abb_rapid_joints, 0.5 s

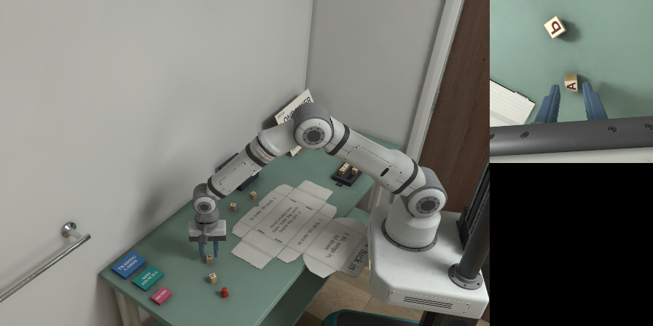R joints -12 51 85 0 44 -91, 661 129 41, -1 0 -100, 97 22 -1, 31. Torso joints 516. Base. Camera 365 1089 1123, 15 -79 -59, -98 -19 1
MoveAbsJ [-12.1,51.1,85.5,0.3,44.2,-91.1], vmax, fine, tool0;
g_MoveTo 30.7;
Set_torso [516.0];
Set_base [0.0,0.0,0.0];

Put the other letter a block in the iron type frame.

MoveAbsJ [-12.0,52.3,85.4,0.3,43.0,-91.4], vmax, fine, tool0;
Set_base [-0.1,0.0,0.0];
